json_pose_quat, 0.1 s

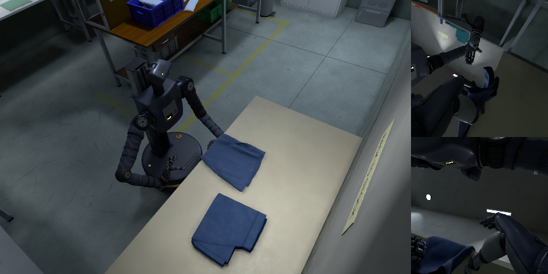R 357 -218 699, 70 64 32, -42 0 91, 96, tips 15 -11 123, 21 103 125, 3 104 125, -13 105 122, -28 103 103. L 491 5 678, 65 -49 57, 65 76 -9, 13, tips 17 -42 119, 21 -67 124, 4 -73 124, -12 -75 122, -27 -76 109. Base. Camera 1153 -858 2147, -42 48 -77, 80 59 -7
{"right": {"position": [0.357, -0.218, 0.699], "rotation": [0.430, 0.154, 0.562, 0.689], "gripper": 0.096, "thumb": [0.015, -0.011, 0.123], "index": [0.021, 0.103, 0.125], "middle": [0.003, 0.104, 0.125], "ring": [-0.013, 0.105, 0.122], "little": [-0.028, 0.103, 0.103]}, "left": {"position": [0.491, 0.005, 0.678], "rotation": [0.826, 0.123, 0.444, -0.325], "gripper": 0.013, "thumb": [0.017, -0.042, 0.119], "index": [0.021, -0.067, 0.124], "middle": [0.004, -0.073, 0.124], "ring": [-0.012, -0.075, 0.122], "little": [-0.027, -0.076, 0.109]}, "base": [0.000, 0.000, 0.000]}

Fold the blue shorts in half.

{"right": {"thumb": [0.015, -0.011, 0.124], "index": [0.021, 0.104, 0.125], "middle": [0.004, 0.104, 0.125], "ring": [-0.012, 0.105, 0.121]}, "left": {"gripper": 0.017, "thumb": [0.016, -0.036, 0.122], "middle": [0.004, -0.070, 0.124], "ring": [-0.012, -0.068, 0.122], "little": [-0.027, -0.070, 0.109]}}
